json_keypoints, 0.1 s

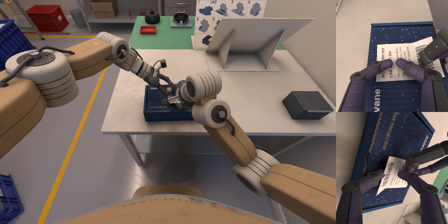R 468 -31 904, 52 22 -83, 76 33 56, 22, tips 0 -20 146, 0 18 146. L 534 -24 890, 2 -74 -67, -100 -3 1, 4, tips 0 15 143, 0 -6 141. Base. Head 0 54. Camera 95 0 1340, 58 0 -82, 0 -100 0
{"right": {"points": [406.0, -58.3, 1003.4, 452.4, -38.3, 892.6, 483.9, -24.4, 916.2], "thumb": [0.0, -20.3, 145.9], "index": [0.0, 18.0, 146.3]}, "left": {"points": [531.6, 64.3, 970.8, 521.7, -24.6, 889.9, 545.9, -23.9, 889.7], "thumb": [0.0, 14.9, 142.9], "index": [0.0, -5.9, 141.3]}, "base": [0.0, 0.0, 0.000], "head": [0.001, 0.950]}

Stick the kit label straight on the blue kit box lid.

{"right": {"points": [397.9, -55.0, 1007.1, 433.4, -39.0, 889.7, 479.4, -19.0, 921.4], "thumb": [0.0, -32.1, 144.7], "index": [0.0, 24.1, 146.3]}, "left": {"points": [532.2, 64.3, 966.4, 512.2, -24.4, 884.8, 558.3, -22.7, 884.7], "thumb": [0.0, 22.9, 145.9], "index": [0.0, -21.0, 146.7]}, "base": [-0.1, 0.0, 0.000], "head": [-0.001, 0.949]}
